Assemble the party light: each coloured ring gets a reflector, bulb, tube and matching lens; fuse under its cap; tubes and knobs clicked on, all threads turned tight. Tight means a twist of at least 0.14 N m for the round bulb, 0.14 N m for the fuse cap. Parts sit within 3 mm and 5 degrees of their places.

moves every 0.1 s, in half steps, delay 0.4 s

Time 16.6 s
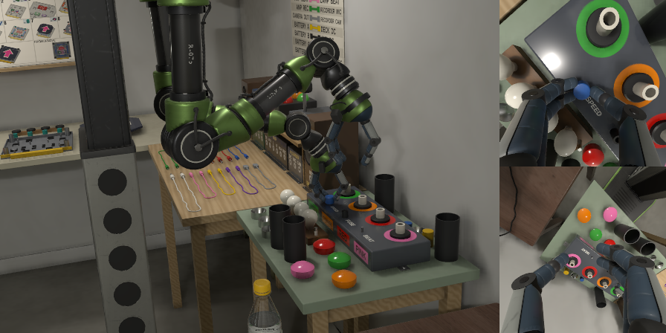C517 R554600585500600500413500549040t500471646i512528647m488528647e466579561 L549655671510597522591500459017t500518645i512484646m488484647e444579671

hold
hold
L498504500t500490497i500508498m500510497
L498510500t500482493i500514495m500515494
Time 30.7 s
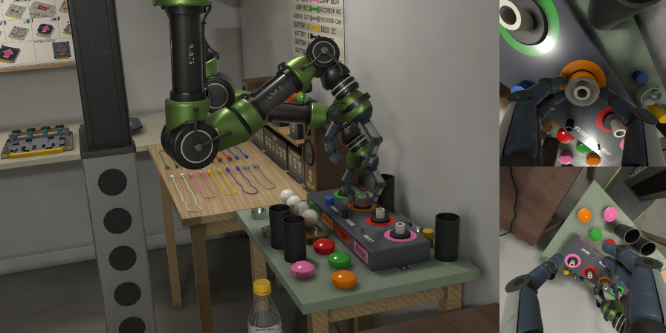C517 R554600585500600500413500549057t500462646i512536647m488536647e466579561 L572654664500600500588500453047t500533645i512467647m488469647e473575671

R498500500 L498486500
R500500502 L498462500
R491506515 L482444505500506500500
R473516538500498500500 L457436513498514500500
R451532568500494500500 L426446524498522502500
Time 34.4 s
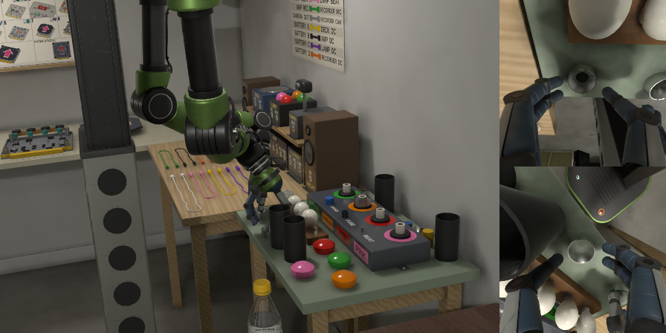C517 R504663652500600500405500532057t500462646i512537647m488537647e476579577 L497663688488599497522500402057t500538646i512463647m488463647e431578663

hold
R498500498
hold
hold
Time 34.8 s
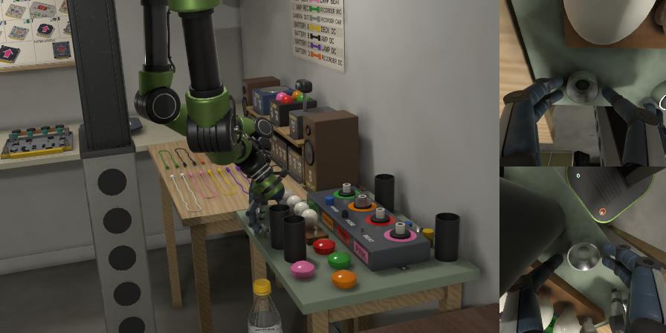C517 R505669652500600500405500532057t500462646i512537647m488537647e476578580 L497669688488599497522500402057t500538646i512463647m488463647e433579665

hold
hold
hold
L500498496
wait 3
Rt500504500i500496500m500496500 Lt500496500i500504500m500504500
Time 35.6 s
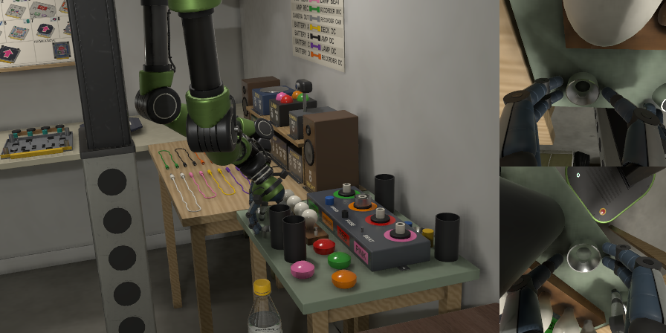C517 R505669652500600500405500532057t500462646i512537647m488537647e476578580 L497670688488599497522500402057t500538646i512463647m488463647e434579665

Rt500505500i500495500m500495500 Lt500495500i500505500m500505500
Rt500505500i500495500m500495500 Lt500495500i500505500m500505500
Rt500505500i500495500m500495500 Lt500494500i500505500m500505500
Rt500505500i500495500m500495500 Lt500494500i500505500m500505500
Rt500505500i500495500m500495500 Lt500494500i500505500m500505500
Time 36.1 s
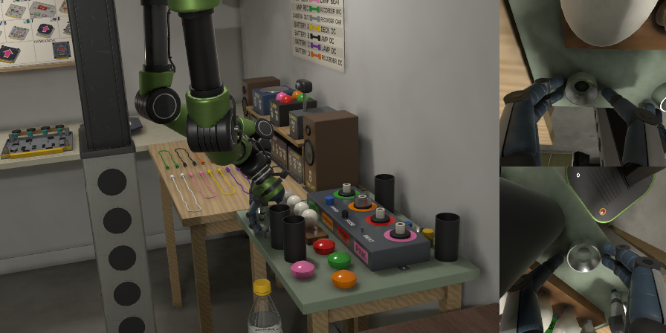C517 R505669652500600500405500532054t500464646i512535647m488535647e476578580 L498670688488599497522500402054t500536646i512465647m488465647e433579665

Rt500505500i500495500m500495500 Lt500499500i500506500m500501500
Rt500503499i500498499m500498499 Lt500496499i500502499m500503499
Rt500506498i500496499m500496499 Lt500493498i500504499m500505499
Rt500509497i500494498m500494498 L498500498t500489497i500506498m500507498
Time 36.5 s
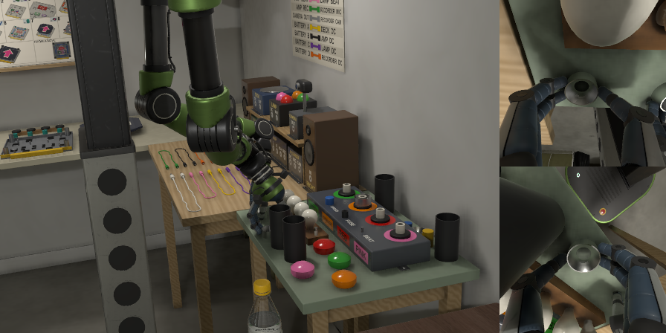C517 R505669652500600500405500532043t500469646i512529647m488529647e476578580 L498670688488599497522500402042t500530646i512470647m488470647e433579665

R500494498i500493499m500493499 L498494498
R502472500i500492498m500492498 L502472500i500507498m500508498
R508444499500502498500 L508444499
R526414500498506496500 L528412500
R550396498497510492500 L550392500
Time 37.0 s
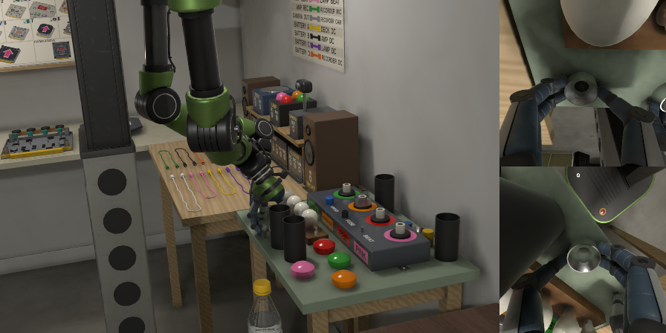C517 R505669652500600500405500532041t500471645i512529647m488529647e476578580 L498670688488599497522500402040t500528645i512471647m488470647e433579665

R582400492495512492500 L578396500500498500500
R609418484495510492500 L598412500
R630442474498506496500 L610440501
R640462465500500500500 L617464503500498500500
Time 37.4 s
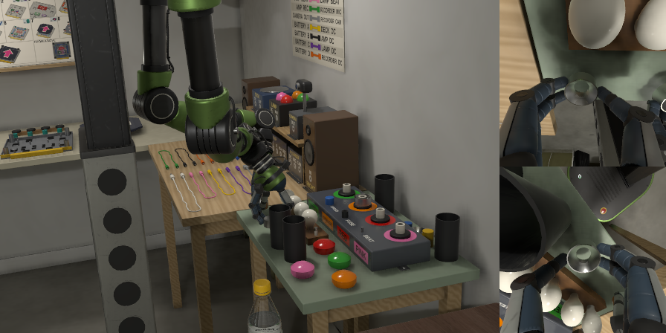C517 R508660653501600500406501534041t500471645i512529646m488529646e476578578 L500660688489599497522500402040t500528645i512471646m488471647e432578664

R645474459502496504500 L621480503
R645480459502494504500 L625486502500498500500
R647484459 L631488502
R645490461502496502500 L637490503
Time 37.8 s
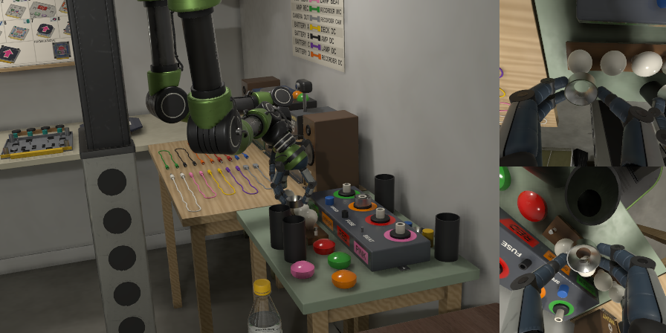C517 R526647650504600498408504539041t500471645i512529646m488528646e478578578 L516646688488599497523500403040t500528645i512471646m488471647e440579669

R646496463502496502500 L637496503
R640506465 L633502504
R618512471 L611508503
R588514477 L584508502500498498500
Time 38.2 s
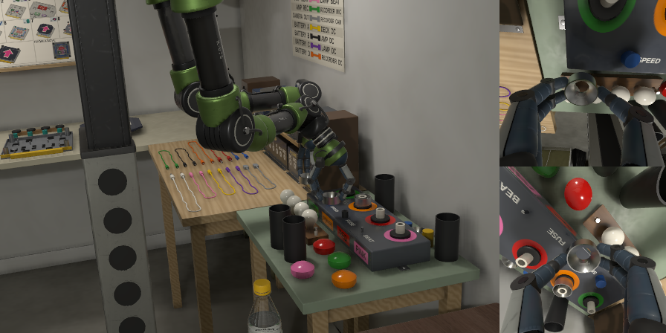C517 R551643643501600499407501536041t500471645i512529646m488528646e484578579 L538644689488599497524500403040t500528645i512471646m488471647e458578676

R551510486 L548506500
hold
hold
hold
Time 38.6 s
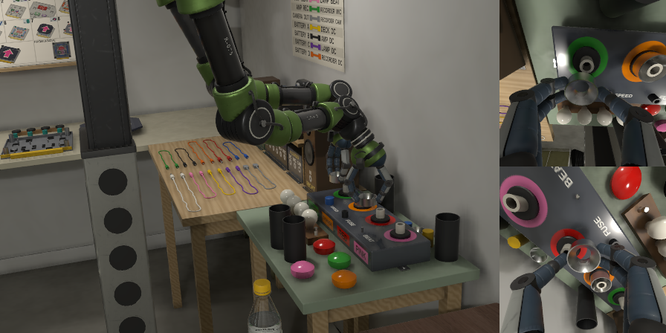C517 R573645638499600500406499535041t500471645i512528646m488528646e494575585 L560645690487599497524500403040t500528645i512471646m488471647e479572682

hold
hold
hold
R500498498
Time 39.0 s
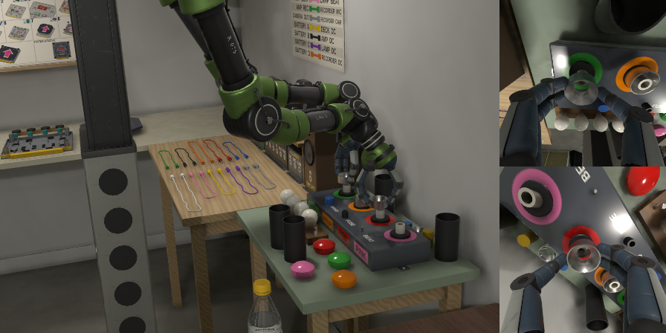C517 R578646637500600500406500535041t500471645i512529646m488528646e498574586 L564646690488599497525500403040t500528645i512471646m488471647e486568684

hold
hold
hold
R500500500 L500500498
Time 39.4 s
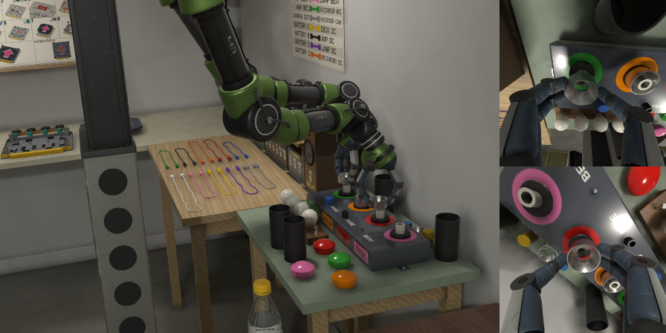C517 R578646637500600500406500535041t500471645i512529646m488528646e498574586 L564646690488599497525500403040t500528645i512471646m488471647e486568684

R504502500 L502504498
R506504502 L504508500
R506504502 L504510500
R506504502 L502512500
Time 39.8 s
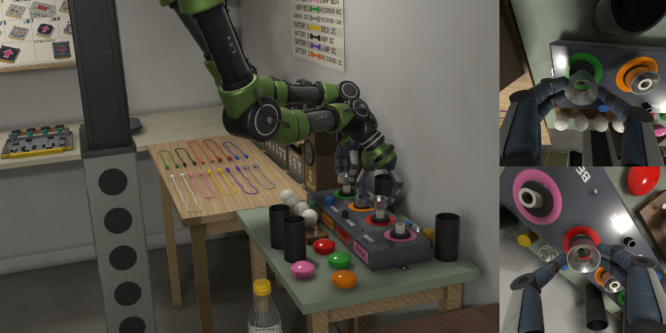C517 R578646637500600500406500535041t500471645i512529646m488528646e498574586 L564646690488599497525500403040t500528645i512471646m488471646e486568684

R504506500 L498512498
R500510498 L498512498
R498512498 L498512498
R498512498 L498512498
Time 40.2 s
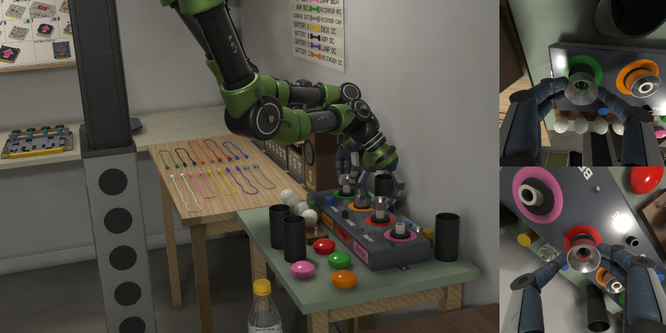C517 R579647637500600500406500535041t500471645i512529646m488528646e499573587 L565648690488599497525500403040t500528645i512471646m488471646e487568684

R500512500 L498512498
R498512498 L498512498
R500514498 L498512498
R498514498 L500512498
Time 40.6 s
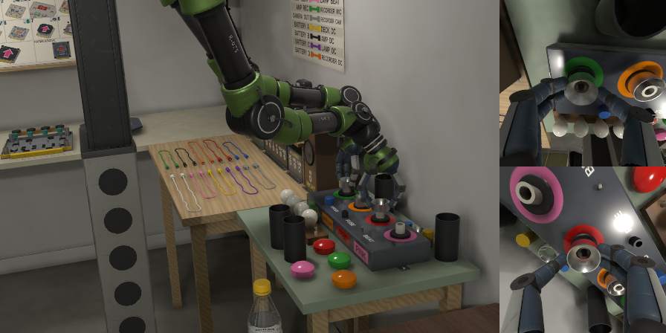C517 R580648637500600500406500535041t500471645i512529646m488528646e500573587 L565650690488599497524500403040t500528645i512471646m488471646e488567685

R498514498 L498512498
R498512498 L498510498
R498512498 L498506498
R498510498
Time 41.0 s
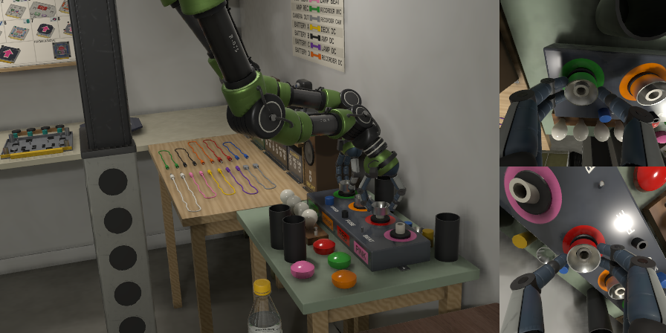C517 R580651637500600500406500535041t500471645i512529646m488528646e500573588 L565652690488599497525500403040t500528645i512471646m488471646e489566685

R500506498
hold
hold
hold
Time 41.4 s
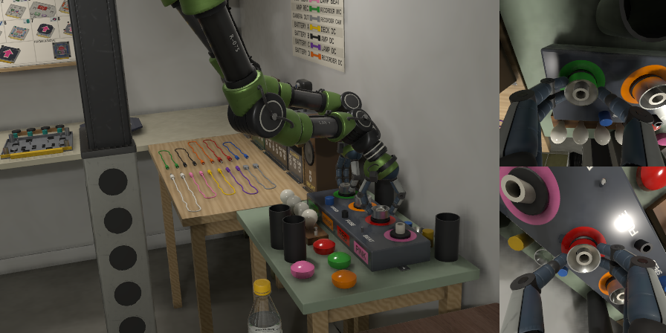C517 R580653637500600500406500535041t500471645i512529646m488528646e501572588 L565654690488599497524500403040t500528645i512471646m488471646e490566685

Rt500505499i500495499m500495499 Lt500494499i500505499m500505499
Rt500501500i500499500m500499500 Lt500499500i500501500m500501500
Rt500499500i500501500m500501500 Lt500501500i500499500m500499500
R498500498t500497500i500502500m500502500 Lt500502500i500498500m500498500
Rt500496500i500503500m500503500 Lt500503500i500496500m500496500
Rt500495500i500505500m500505500 Lt500506500i500494500m500495500
Rt500495500i500506500m500506500 Lt500507500m500495500
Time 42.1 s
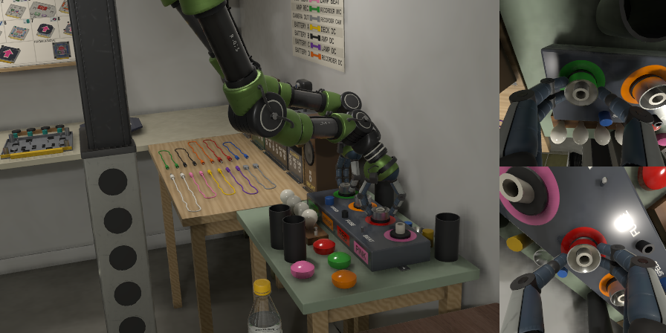C517 R580654637500600500406500535041t500471645i512529646m488529646e501572589 L565654690488599497525500403041t500529646i512471646m488470646e490566685

Rt500496500
hold
Rm500501500
R498492500 L498492498
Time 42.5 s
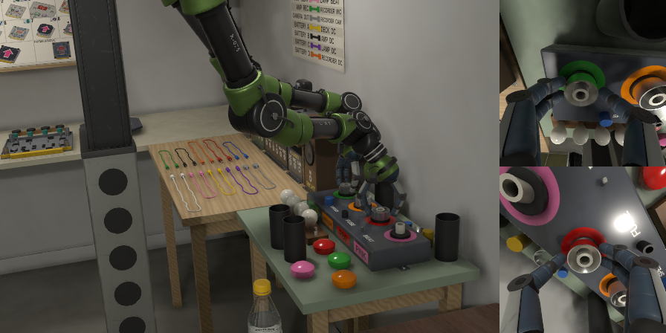C517 R580654637500600500406500535050t500466645i512533646m488533646e501572589 L565654690488599497525500403050t500533646i512466646m488466647e490566685

R500474498 L498474498
R504456496500504500500 L498454498
R513446489504520498500 L492436499500500498500
R527444480508540495500 L486424497502500496500
R548446468512568493500 L478416496502500494500
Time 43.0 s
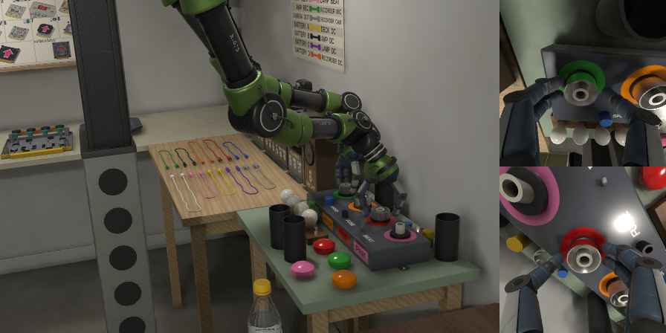C517 R580654637500600500406500535057t500463645i512537646m488537646e501572589 L565654690488599497525500403056t500537646i512464646m488464647e490566685

R563446459513590489500 L472410496503500492500
R575446454513604487500 L468406496503500492500
R577446452513608483500 L466404497503500492500
R577446452511608481500 L466406497501500492500
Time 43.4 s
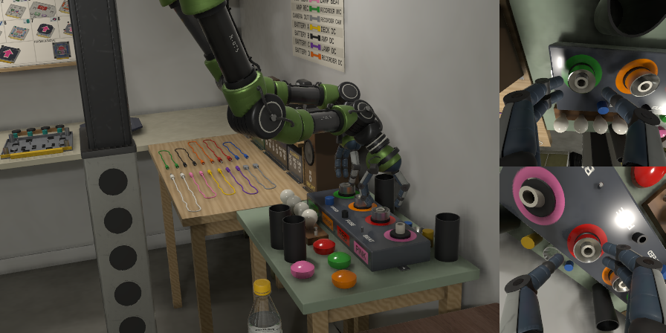C517 R582646636501600502410500544057t500463645i512537646m488537646e501573588 L564645690489599497525500403056t500537646i512464646m488464647e485569684

R571450454507600481500 L468412496501500492500
R557460463503584484500 L472428496501500492500
R542470473501562488500 L478446496
R525482484499536492500
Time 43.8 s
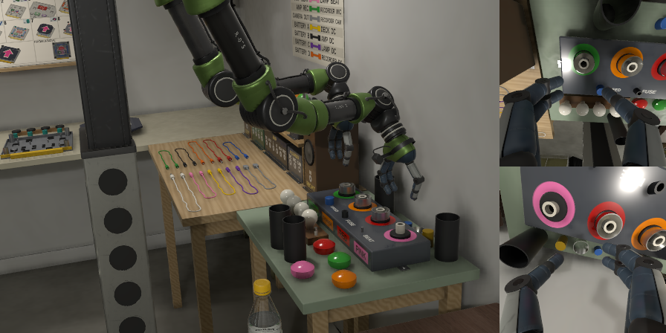C517 R594638629511599507447500585057t500463645i512537646m488537646e509569590 L560630689495600499525500403056t500537646i512464646m488464647e475573681

R511490491 L494486498
hold
R498496498500502500500
hold
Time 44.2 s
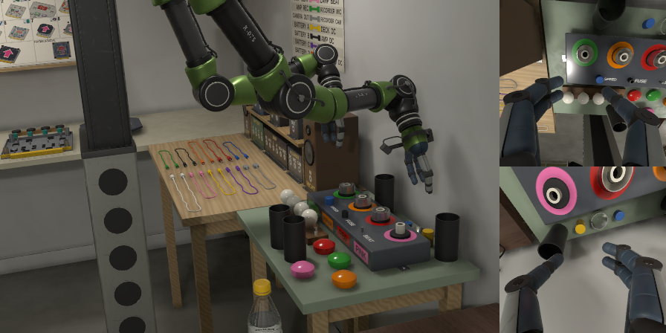C517 R604631623523597502495500600057t500463645i512537646m488537646e519563593 L555617689500600500525500403056t500537646i512464646m488464647e470575679

L498498498
hold
hold
R498502498 L498500498
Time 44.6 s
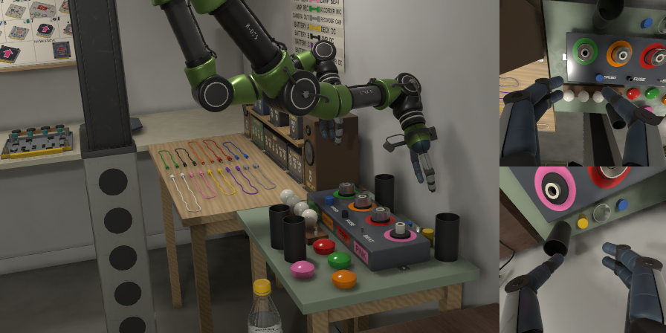C517 R606630622524597499503500600057t500463645i512537646m488537646e520562594 L555616689500600500525500403056t500537646i512464646m488464647e469575679

R498510498e504506504 L498508498e502510500
R498524498e504522502 L498524498e502524500
R498540498e504538504 L498542498e502540500
R498556500e506546504 L498556500e502550500
R500562500e506548504 L498562500e502554500
R498562500e506550504 L498562500e502554500
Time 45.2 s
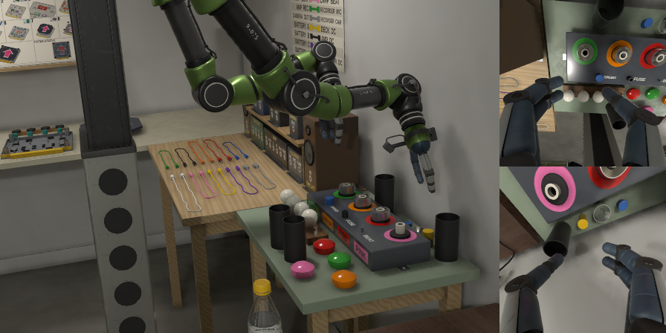C517 R606631622524597499503500600057t500463645i512537646m488537646e520562594 L555616689500600500525500403056t500537646i512464646m488464647e469576679

R498556498e504550502 L498556498e502554500
R498552498e502550502 L498554498e502552500
R498548498e502550502 L498548498e502552500
R498548498e504550502 L498550498e504552500
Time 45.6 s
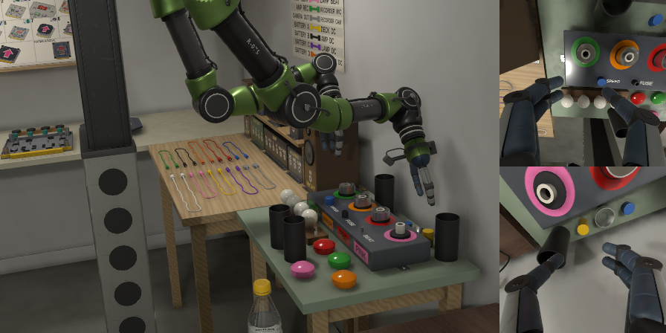C517 R606640622524597499503500600057t500463645i512537646m488537646e521569594 L555626689500600500525500403056t500537646i512464646m488464647e469583679

R498550498e502550502 L500548498e504552502
R498546498e502552502 L500546498e504552502
R498534498e502548500 L500534498e504548502
R498518498
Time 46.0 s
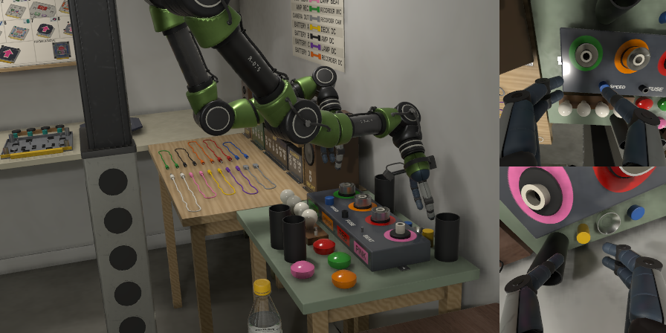C517 R606649622524597499503500600057t500463645i512537646m488537646e521578594 L554635689500600500525500403056t500537646i512464646m488464647e469592679

L498506500
hold
hold
hold
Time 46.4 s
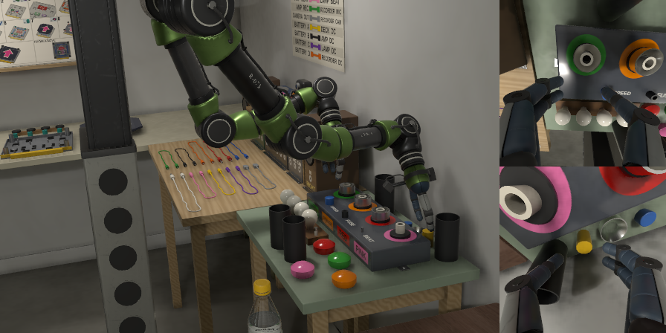C517 R606656622524597499503500600057t500463645i512537646m488537646e521587594 L555642689500600500525500403056t500537646i512464646m488464647e469601679

hold
Rt500505500i500495500m500495500
hold
Ri500495500m500495500
Rt500504500i500495500m500495500
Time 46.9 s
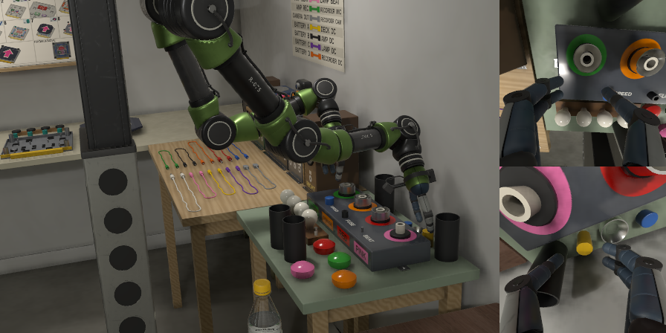C517 R606657622524597499503500600057t500463645i512537646m488537646e520589594 L555643689500600500525500403056t500537646i512464646m488464647e469603679

Rt500504500i500495500m500495500
Rt500502500i500499500m500499500
Rt500505499i500496499m500496499
Rt500501500i500499500m500499500
